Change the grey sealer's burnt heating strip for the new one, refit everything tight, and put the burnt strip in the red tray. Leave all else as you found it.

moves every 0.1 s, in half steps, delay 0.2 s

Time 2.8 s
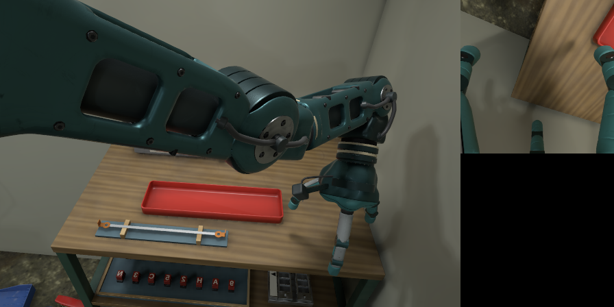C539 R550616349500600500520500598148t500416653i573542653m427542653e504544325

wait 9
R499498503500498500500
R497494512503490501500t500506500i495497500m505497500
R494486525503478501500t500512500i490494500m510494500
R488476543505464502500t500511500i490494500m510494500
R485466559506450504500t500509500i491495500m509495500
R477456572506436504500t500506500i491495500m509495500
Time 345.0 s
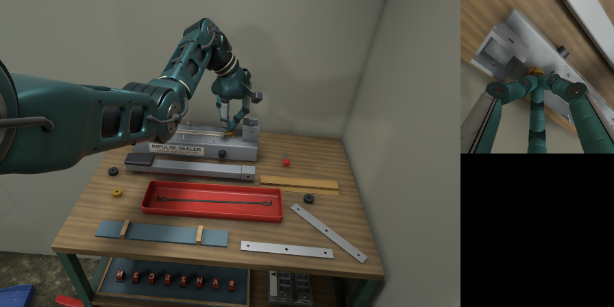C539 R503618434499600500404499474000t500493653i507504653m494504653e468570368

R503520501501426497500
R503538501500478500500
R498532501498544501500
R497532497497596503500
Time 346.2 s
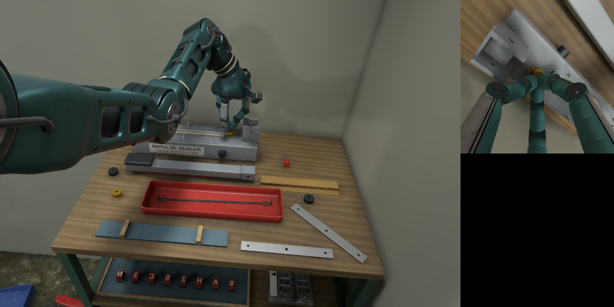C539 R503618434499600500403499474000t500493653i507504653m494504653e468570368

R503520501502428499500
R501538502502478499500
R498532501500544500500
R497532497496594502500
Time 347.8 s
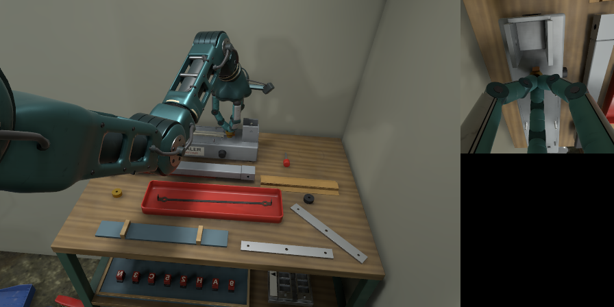C539 R503619434500600501439501421000t500493653i506504653m494503653e470579360

R497532499495620504500
R497528499496618502500
R497510499496578500500
R497494499496524500500
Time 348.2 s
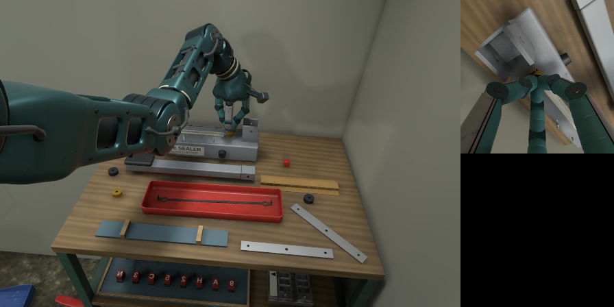C539 R503619434499600502404500473000t500493653i506504653m494503653e468573365

R497490499498458501500
R499490498500408500500
R499494494499384498500
R501496497501386497500
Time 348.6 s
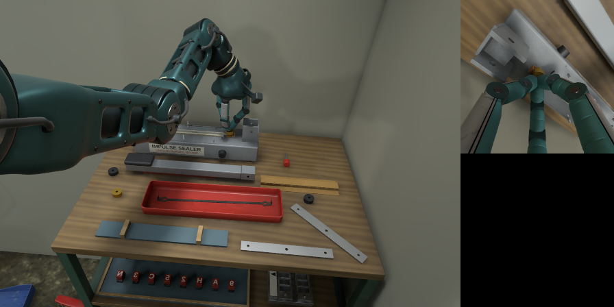C539 R503618434499600501404499474000t500493653i507504653m494504653e468570368

R504500500502426499500
hold
R500502500500494500500
R497500499
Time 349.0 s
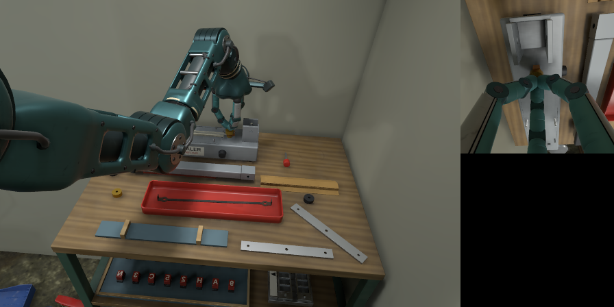C539 R503617434500600501439500421000t500493653i507504653m494504653e470579360

Rt500505498i494496497m507496497
Rm506496497
Rt500505497
R501502502t500505497i494497496
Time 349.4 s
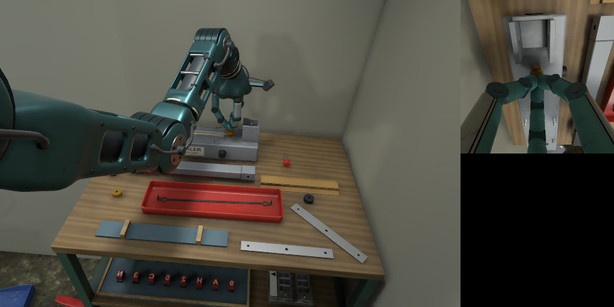C539 R503617434500600501440501420000t500492654i507504654m494504654e471579360

hold
R500502500
hold
hold
R500520500
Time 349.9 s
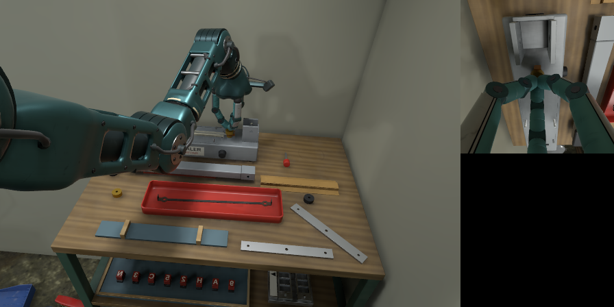C539 R503618434500600501440500420000t500492653i507504653m494504654e471579360

R500536500500510500500
R499532498498550501500m505497497
R499532498497594503500t500507496i491495495m508495495
R497532499495618504500
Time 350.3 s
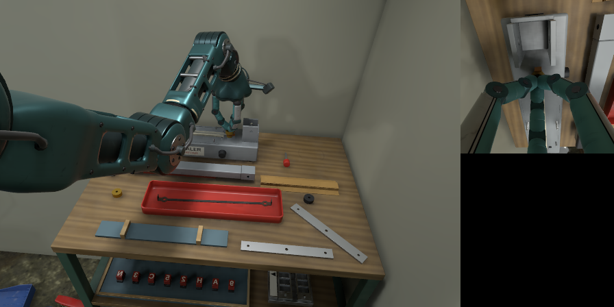C539 R503619434500600502435502424000t500492653i507504653m494503653e470579360

R497528499496618502500
R497510499496576500500m509495496
R497494499496522500500t500508497i491495496
R498490501496458502500
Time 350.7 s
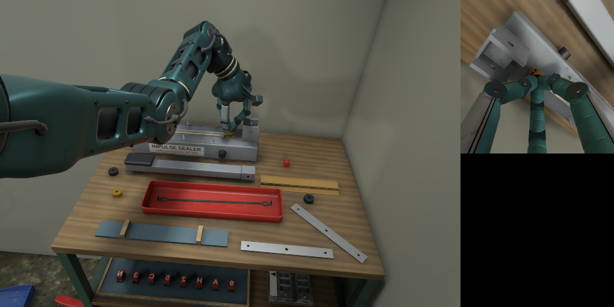C539 R503619434500600502400500491000t500493652i506504652m494503652e468569368

R499492498500408500500
R500496496502382499500
R500500496502384499500m510494494
R504518500502426499500
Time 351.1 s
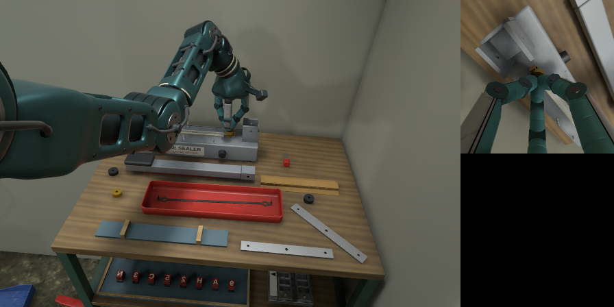C539 R503618434499600500411500454000t500493653i507504653m494504654e468573366

R503536501500480500500
R498532501498544501500
R497532499496594502500
R497532499495620504500
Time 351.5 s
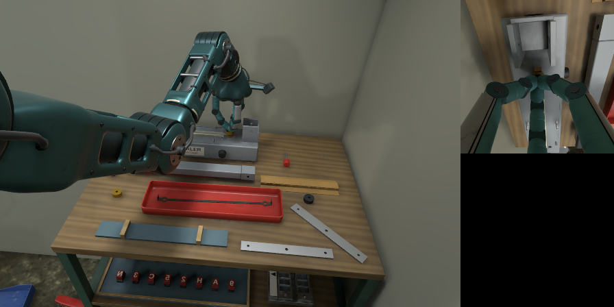C539 R503619434500600502435501424000t500493653i506504653m494503653e470579360

R497528499496618502500
R497512499496578502500
R497494499496524500500
R497492499498458501500
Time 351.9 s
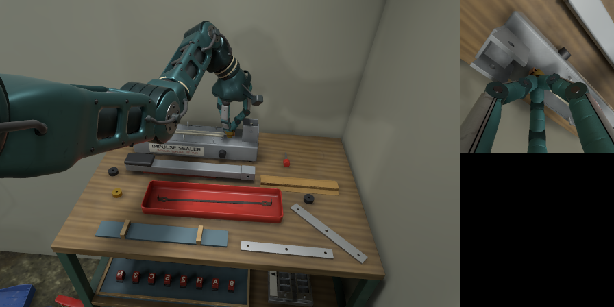C539 R503619434500600502400500490000t500493653i506504653m494503653e468569368

R499492498500408500500
R499496494500382500500
R501498497501386497500
R504520500501426497500
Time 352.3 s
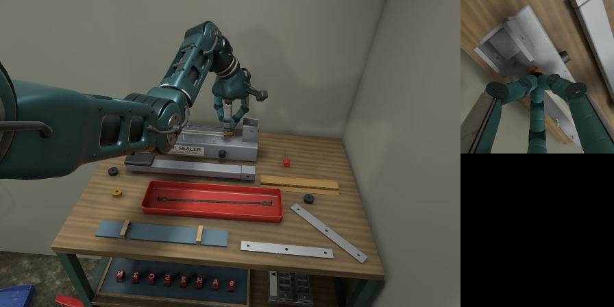C539 R502618434499600500411499454000t500493653i507504653m494504653e468573365

R503538501502478499500
R500532500499544503500
R497532499497596503500
R497532499495620502500
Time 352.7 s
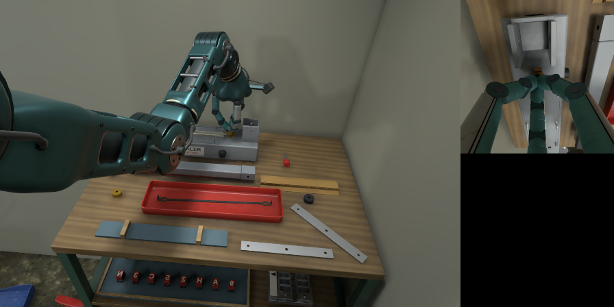C539 R503619434500600502436502424000t500493653i506504653m494503653e470579360

R497528499496616502500
R497512499496578502500
R497494499496526502500
R497492499496458500500
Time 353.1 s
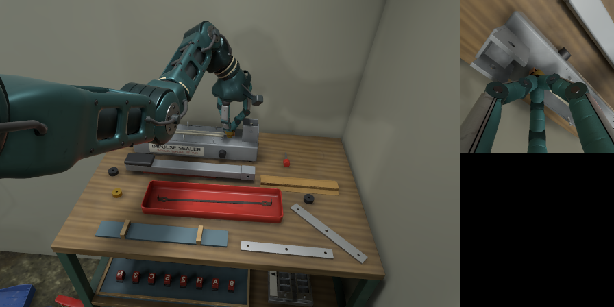C539 R503619434500600502400500490000t500493653i506504653m494503653e468570368

R499492498499408498500
R500496496502382499500
R501498497502386499500
R504518498501426497500
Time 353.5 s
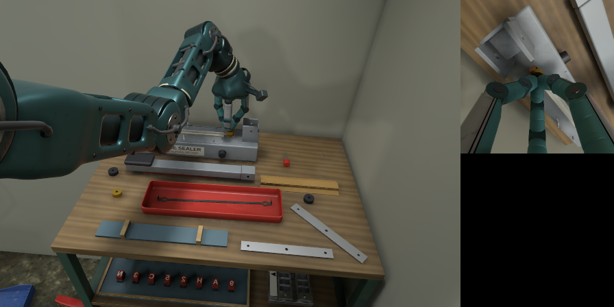C539 R503618434499600500411499454000t500493653i507504653m494504653e468573365

R503538501500480500500
R498532501499544503500
R497532499497594503500
R497532499495620502500
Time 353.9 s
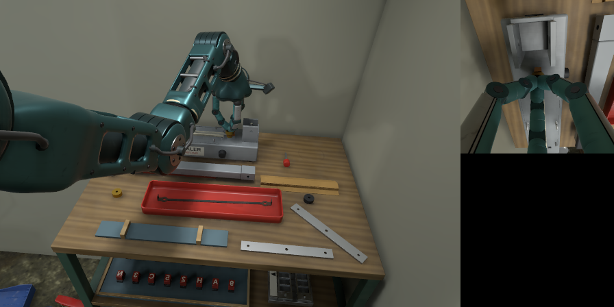C539 R503619434500600502435502424000t500493653i506504653m494503653e470579360

R497528499495618502500
R497512499496578502500
R497494499497524499500
R497492499497458499500
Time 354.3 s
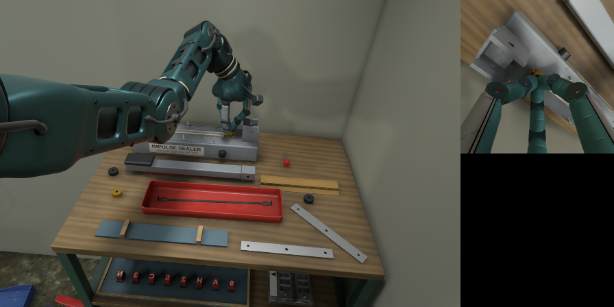C539 R503619434500600502400500490000t500493653i506504653m494503653e468569368

R497492499500408500500
R500496496500384500500
R503498497501386497500
R504520498501426497500
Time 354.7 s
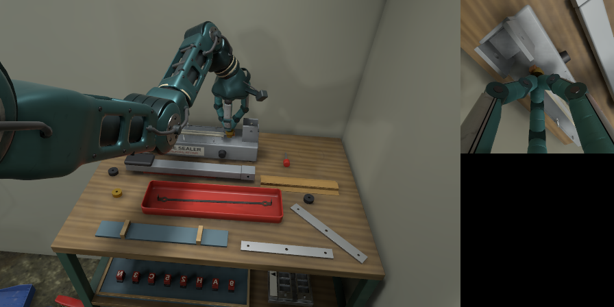C539 R502618434499600500411499454000t500493653i507504653m494504653e468573365

R501538502500480500500
R498532501499544503500
R497532499497594503500
R497532499495620504500
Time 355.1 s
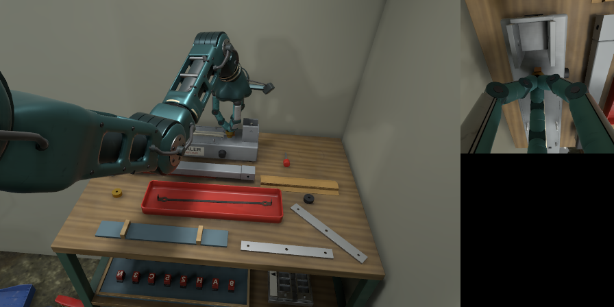C539 R503619434500600502435502424000t500493653i506504653m494503653e470579360

R497528499495618502500
R497512499496578500500
R497494499497524499500
R497492499498458501500
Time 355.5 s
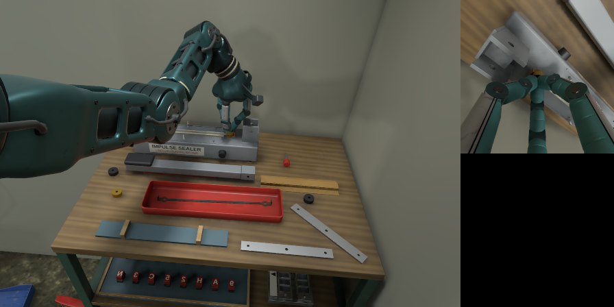C539 R503619434500600502400500491000t500493653i506504653m494503653e468569368

R499492498498408501500
R500496496499384498500
R501498497502386499500
R502520499502426499500
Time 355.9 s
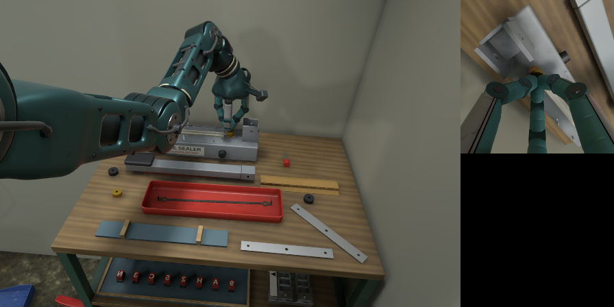C539 R503618434499600500411499454000t500493653i507504653m494504653e468573365

R503538501500478500500
R498532501498544501500
R497532499496594502500
R497532499497620503500
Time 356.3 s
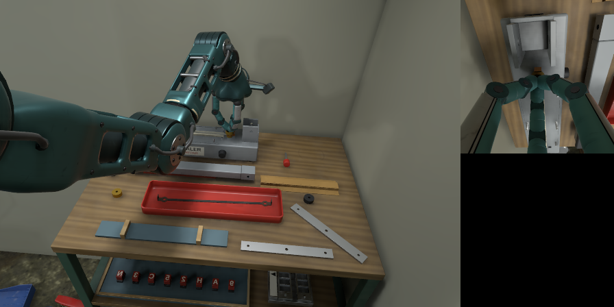C539 R503619434500600502435501424000t500493653i506504653m494503653e470579360

R497528499496618502500
R497512499496578502500
R497494499496524500500
R497492499496458502500
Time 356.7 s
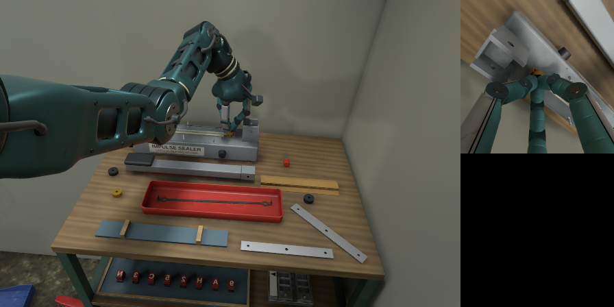C539 R503619434500600502400500491000t500493653i506504653m494503653e468570368

R499492498500408500500
R500496496502384499500
R501496497501386497500
R504498498501426497500
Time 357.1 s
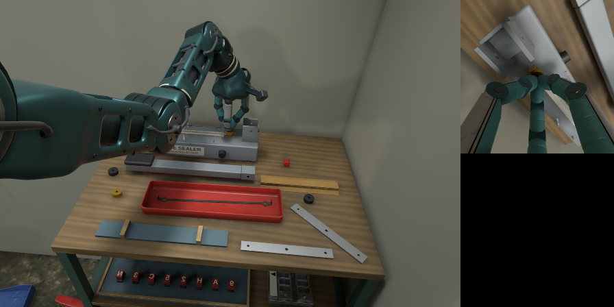C539 R503618434499600500411499454000t500493653i507504653m494504653e468573365

R503502501500470500500
hold
R500500500500500500500t500505498i494496497m507496497
R499502498
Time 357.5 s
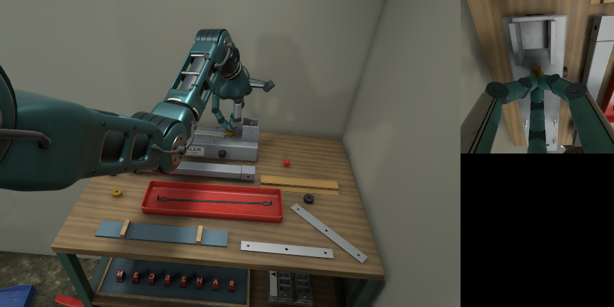C539 R503618434500600500440500420000t500493653i507504653m494504653e471579360

R499520498
R500536500500508500500t500505497m506496496
R499532498498550501500
R497534499496596502500t500507496i491495495m509495495
